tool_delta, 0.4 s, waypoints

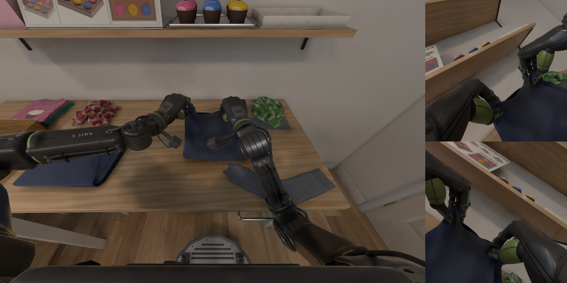R 41 329 441, -18 66 73, -15 -76 64, 1, tips 16 37 126, 21 53 126, 6 53 127, -13 47 122, -28 49 109. L -82 326 441, 36 67 65, -33 74 -58, 1, tips 15 -37 125, 21 -53 126, 5 -52 126, -13 -47 121, -28 -49 109. Base. Head 0 49. Camera 1353, 0 75 66, 100 0 0

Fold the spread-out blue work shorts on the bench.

R501499501499499500499t504540480i498478490m499488494r500500500l500501500 L501502495503500500499t505464482i499522490m500509495r500500500l501500500 B500500500 E500499
